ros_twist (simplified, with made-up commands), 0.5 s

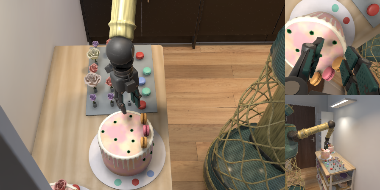R 668 -292 233, 3 17 -99, -100 8 -1, 43. Camera 1009 277 1169, -34 -49 -80, -82 58 0

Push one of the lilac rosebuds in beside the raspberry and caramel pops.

twist: {linear: {x: -0.052, y: -0.216, z: -0.048}, angular: {x: 0.00, y: 0.01, z: 0.71}}
gripper: {position: 0.043}
